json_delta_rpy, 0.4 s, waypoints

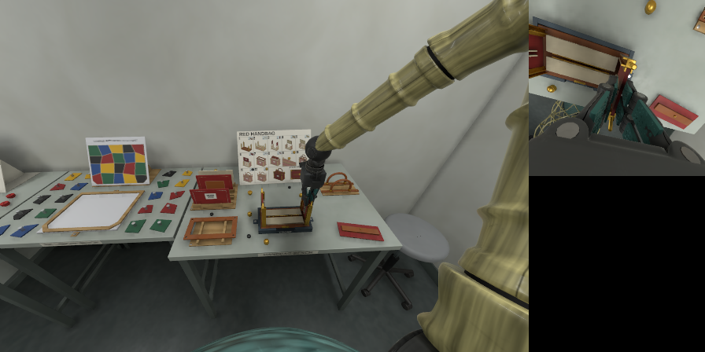R 598 -334 141, 1 0 -100, -20 -98 0, 10. Base. Camera 134 -23 648, 78 -21 -59, -26 -97 0

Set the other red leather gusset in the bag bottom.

{"arm": {"position": {"x": -0.2, "y": -0.4, "z": -1.2}, "rotation": {"roll": 0.0, "pitch": -0.1, "yaw": 0.0}, "grip": 0.22}, "base": {"forward": 0.2, "left": 0.0, "turn_left": 0.0}}
